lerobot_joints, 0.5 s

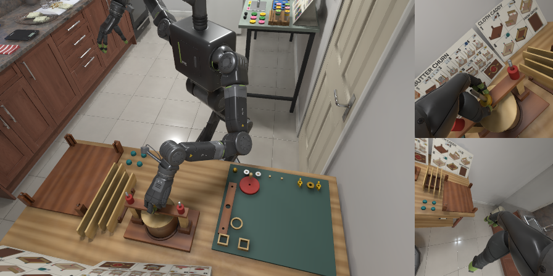R joints 40 115 -3 138 107 -72 44, 272 -318 437, 0 0 -100, 100 0 0, 96, tips 15 -12 123, 21 106 124, 4 106 125, -13 107 122, -28 104 102. L joints 35 37 -12 92 27 -83 34, 562 378 192, 7 -10 -99, -92 -38 -3, 24, tips 15 -26 124, 24 -65 126, 6 -66 125, -10 -42 56, -22 -41 51. Torso joints 372. Base. Camera 696 861 1042, -42 -52 -74, -74 67 -4
{"right_j1.pos": 40.3, "right_j2.pos": 114.6, "right_j3.pos": -3.2, "right_j4.pos": 138.4, "right_j5.pos": 107.1, "right_j6.pos": -72.0, "right_j7.pos": 44.3, "right_grip.pos": 100, "right_thumb_x.pos": 14.9, "right_thumb_y.pos": -12.0, "right_thumb_z.pos": 123.1, "right_index_x.pos": 21.1, "right_index_y.pos": 105.6, "right_index_z.pos": 124.2, "right_middle_x.pos": 4.0, "right_middle_y.pos": 106.3, "right_middle_z.pos": 125.3, "right_ring_x.pos": -12.5, "right_ring_y.pos": 106.7, "right_ring_z.pos": 121.6, "right_little_x.pos": -28.2, "right_little_y.pos": 104.4, "right_little_z.pos": 102.2, "left_j1.pos": 35.3, "left_j2.pos": 37.0, "left_j3.pos": -12.1, "left_j4.pos": 92.0, "left_j5.pos": 27.0, "left_j6.pos": -83.2, "left_j7.pos": 33.8, "left_grip.pos": 25, "left_thumb_x.pos": 15.0, "left_thumb_y.pos": -26.2, "left_thumb_z.pos": 124.2, "left_index_x.pos": 24.2, "left_index_y.pos": -65.0, "left_index_z.pos": 125.5, "left_middle_x.pos": 6.4, "left_middle_y.pos": -65.6, "left_middle_z.pos": 125.1, "left_ring_x.pos": -9.7, "left_ring_y.pos": -42.4, "left_ring_z.pos": 56.3, "left_little_x.pos": -21.9, "left_little_y.pos": -41.4, "left_little_z.pos": 51.2, "t1.pos": 371.9, "forward.pos": 0.0, "left.pos": 0.0, "turn_left.pos": 0.0}

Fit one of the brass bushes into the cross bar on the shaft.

{"right_j1.pos": 40.2, "right_j2.pos": 114.6, "right_j3.pos": -3.1, "right_j4.pos": 138.4, "right_j5.pos": 107.1, "right_j6.pos": -72.0, "right_j7.pos": 44.3, "right_grip.pos": 100, "right_thumb_x.pos": 14.9, "right_thumb_y.pos": -12.0, "right_thumb_z.pos": 123.1, "right_index_x.pos": 21.1, "right_index_y.pos": 105.6, "right_index_z.pos": 124.3, "right_middle_x.pos": 3.9, "right_middle_y.pos": 106.3, "right_middle_z.pos": 125.3, "right_ring_x.pos": -12.6, "right_ring_y.pos": 106.7, "right_ring_z.pos": 121.6, "right_little_x.pos": -28.2, "right_little_y.pos": 104.3, "right_little_z.pos": 102.2, "left_j1.pos": 35.5, "left_j2.pos": 36.6, "left_j3.pos": -12.4, "left_j4.pos": 91.6, "left_j5.pos": 26.7, "left_j6.pos": -83.0, "left_j7.pos": 33.8, "left_grip.pos": 10, "left_thumb_x.pos": 15.8, "left_thumb_y.pos": -39.6, "left_thumb_z.pos": 120.8, "left_index_x.pos": 22.4, "left_index_y.pos": -57.6, "left_index_z.pos": 123.5, "left_middle_x.pos": 6.2, "left_middle_y.pos": -58.9, "left_middle_z.pos": 122.8, "left_ring_x.pos": -9.9, "left_ring_y.pos": -41.9, "left_ring_z.pos": 56.4, "left_little_x.pos": -21.2, "left_little_y.pos": -40.6, "left_little_z.pos": 52.0, "t1.pos": 371.8, "forward.pos": -0.1, "left.pos": 0.1, "turn_left.pos": 0.0}
